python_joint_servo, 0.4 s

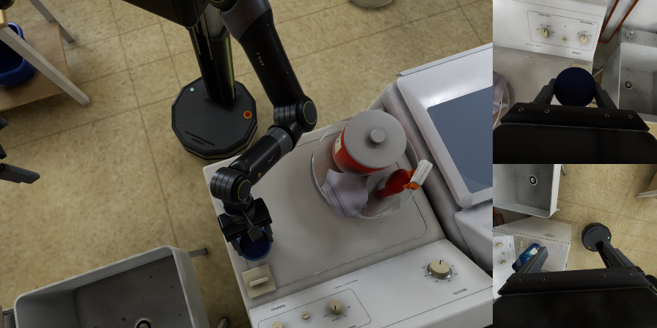R joints 117 -9 8 26 -115 -119, 609 90 543, -1 -1 -100, -46 -89 1, 110. L joints 24 48 100 19 -99 53, 567 534 259, 39 46 -80, 76 -65 0, 71. Torso joints 916. Camera 565 524 1049, -21 -12 -97, -44 90 -2
right.servo_j([2.045, -0.150, 0.131, 0.454, -2.013, -2.075])
right.gripper.move(0.110)
left.servo_j([0.420, 0.833, 1.740, 0.336, -1.729, 0.920])
left.gripper.move(0.071)
torso.move(0.916)

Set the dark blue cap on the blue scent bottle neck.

right.servo_j([2.048, -0.150, 0.123, 0.455, -2.010, -2.076])
left.servo_j([0.416, 0.829, 1.736, 0.333, -1.723, 0.919])
left.gripper.move(0.061)
